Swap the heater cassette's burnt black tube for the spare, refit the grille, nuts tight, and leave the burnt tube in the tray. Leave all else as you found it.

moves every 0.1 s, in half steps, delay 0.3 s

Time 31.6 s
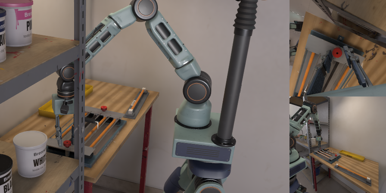C523 R439678556500600500404500472038e503556587

R500500500500602500500
R500500500500602500500
R501500502500602500500
R500500500500602500500
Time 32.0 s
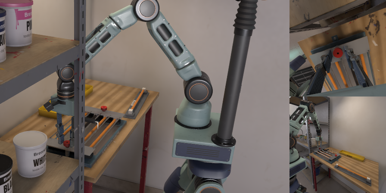C523 R439678556500600500411500547038e505554580

R500500500502602499500
R500500500503602501500
R500500500501600502500
R500500500500594500462
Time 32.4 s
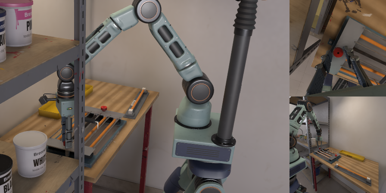C523 R440678556500600500468500595038e506553574

R500500500500566500500
hold
R501500497500470500500
R501500497500422500500
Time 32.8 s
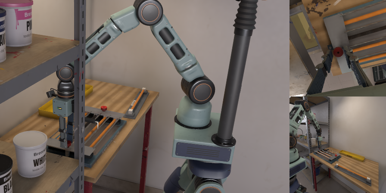C523 R439678556500600500538500592031e507553568

R499500498498400501500
R498500497497398499500
R498500497499396498500
R498500497497398499500
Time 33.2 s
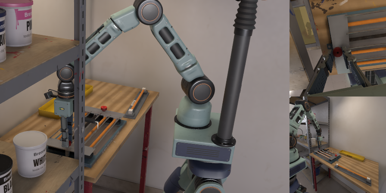C523 R440678556500600501509499600027e507553569

R498500497498396501500
R498500497498396501500
R498498497497396499500
R498498497497396499500
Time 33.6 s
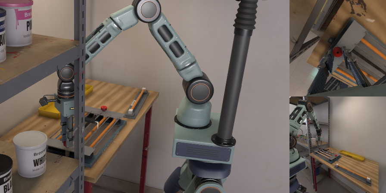C523 R440678557500600501438499578027e506554575

R498498497497396499500
R498498497499398498500
R498498497499396498500
R498500497497396499500
